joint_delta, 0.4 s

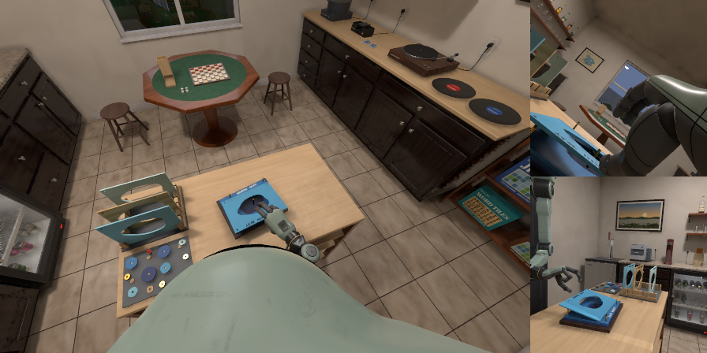R joints 45 -11 89 90 -74 -104, 492 -59 145, 67 35 -65, 55 35 76, 64, tips 19 15 148, 31 97 150, 8 98 150, -13 48 80. Torso joints 801. Base. Camera 102 -11 972, 59 -9 -80, -15 -99 0

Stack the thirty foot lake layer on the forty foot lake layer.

R429576533350391581501i500500500m500500500r500500500 B500500500
